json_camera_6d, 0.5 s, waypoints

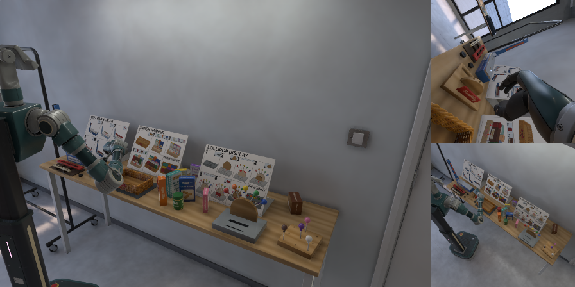R -638 72 1798, -4 51 86, -84 -49 25, 37, tips 15 21 124, 24 72 125, 6 73 125, -10 40 66, -21 39 60. Base. Camera 884, 1 -93 -36
{"arm": {"position": [-0.638, 0.072, 1.798], "rotation": [-0.548, 0.709, -0.444, -0.836, -0.491, 0.247], "gripper": 0.037, "thumb": [0.015, 0.021, 0.124], "index": [0.024, 0.072, 0.125], "middle": [0.006, 0.073, 0.125], "ring": [-0.010, 0.040, 0.066], "little": [-0.021, 0.039, 0.060]}, "base": [0.000, 0.000, 0.000]}

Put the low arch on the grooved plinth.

{"arm": {"position": [-0.712, 0.105, 1.857], "rotation": [-0.369, 0.789, -0.492, -0.928, -0.339, 0.154], "gripper": 0.037, "thumb": [0.015, 0.021, 0.124], "index": [0.023, 0.073, 0.125], "middle": [0.006, 0.073, 0.125], "ring": [-0.010, 0.040, 0.066], "little": [-0.021, 0.039, 0.059]}, "base": [0.000, 0.000, 0.000]}
